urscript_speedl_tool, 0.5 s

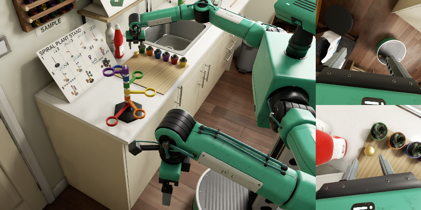R -115 883 1453, -3 95 32, 99 0 10, 54. L 49 644 384, 0 100 0, 18 0 98, 110. Base. Camera 979, 2 69 73, 100 -3 0

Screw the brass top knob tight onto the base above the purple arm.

speedl(in_tool([0.027, 0.005, 0.033, -0.05, 0.03, 0.15]), a=5) # right
rq_move(130) # right
speedl(in_tool([0.000, 0.000, 0.000, 0.00, 0.00, 0.00]), a=5) # left
rq_move(0) # left
set_base([0.000, 0.000, 0.000])
